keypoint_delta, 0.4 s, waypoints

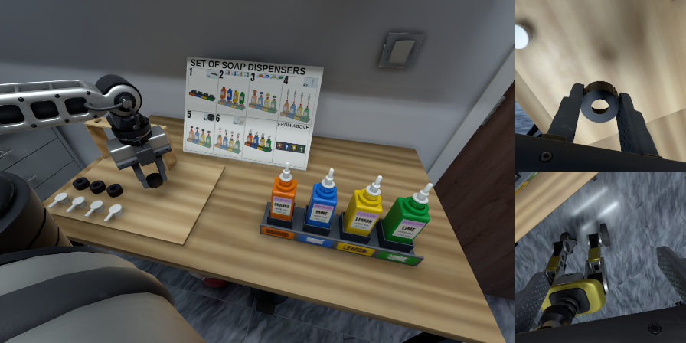R 331 25 5, 0 100 0, 80 0 -60, 110. L -251 378 392, -1 100 0, 80 0 60, 34. Base. Head 37 42. Camera 469, 0 67 74, 100 0 0

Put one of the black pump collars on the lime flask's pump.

R500500500 L634438473482499501518499498 B500500500 E499499
